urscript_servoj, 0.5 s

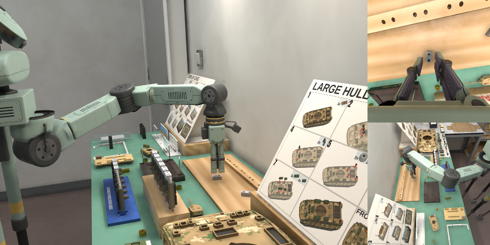R joints -36 107 90 83 73 92 -36, 793 -68 862, 0 0 -100, -20 -98 0, 28. Torso joints 566. Base. Camera 412 -1143 1275, 24 95 -22, 96 -26 -6
servoj([-0.6262, 1.8615, 1.5770, 1.4540, 1.2817, 1.6035, -0.6294])
rq_move(196)
set_torso([0.566])
set_base([0.000, 0.000, 0.0000])

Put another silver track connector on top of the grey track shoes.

servoj([-0.6321, 1.8462, 1.5884, 1.4727, 1.2974, 1.5836, -0.6286])
